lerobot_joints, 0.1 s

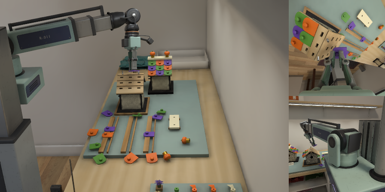R joints 67 95 61 61 -17 -102 -12, 204 -532 228, -32 0 -95, -80 -54 27, 11. Torso joints 700. Base. Camera -1458 -717 730, 93 8 -36, 6 -100 -5
{"j1.pos": 67.0, "j2.pos": 95.3, "j3.pos": 60.8, "j4.pos": 60.8, "j5.pos": -17.5, "j6.pos": -102.4, "j7.pos": -12.2, "grip.pos": 11, "t1.pos": 699.9, "forward.pos": 0.0, "left.pos": 0.0, "turn_left.pos": 0.0}

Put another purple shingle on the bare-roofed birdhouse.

{"j1.pos": 57.8, "j2.pos": 93.9, "j3.pos": 68.9, "j4.pos": 68.9, "j5.pos": -21.3, "j6.pos": -106.6, "j7.pos": 14.1, "grip.pos": 0, "t1.pos": 699.8, "forward.pos": -0.2, "left.pos": 0.1, "turn_left.pos": 0.0}
